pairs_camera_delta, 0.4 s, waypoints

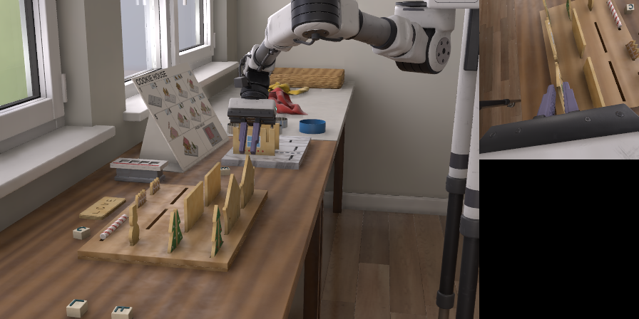R 19 -27 1513, -12 93 -35, -98 -5 20, 16. Base. Camera 511, 0 -97 -26

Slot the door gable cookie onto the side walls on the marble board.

position x=-2 y=+40 z=-2 rotation rx=+0.4 ry=-0.1 rz=+0.2 | base forward=+0 left=+0 turn_left=+0.0
